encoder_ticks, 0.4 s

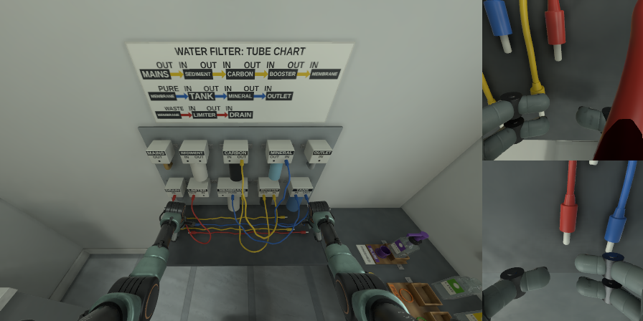R joints 21 10 56 -3 -73 -9, 530 -376 29, 7 -21 -98, 99 11 4, 22, tips 0 -20 130, 12 19 131, -12 19 130. L joints 20 4 59 -8 -74 -6, 529 324 29, 7 20 -98, -99 11 -5, 22, tips 0 20 129, 12 -19 130, -12 -19 130. Torso joints 891. Base. Head 0 41. Camera 139 0 861, 75 0 -66, 0 -100 0
2289,2160,2683,2016,1223,1951,22,0,-20,130,12,19,131,-12,19,130,2271,2098,2721,1959,1203,1983,22,0,20,129,12,-19,130,-12,-19,130,891,0,0,2048,2048,2514

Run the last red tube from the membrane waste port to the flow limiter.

2293,2125,2679,1981,1223,1970,22,0,-20,130,12,19,131,-12,19,130,2280,2027,2706,1888,1203,2022,22,0,20,129,12,-19,131,-12,-19,130,891,0,0,2048,2049,2515
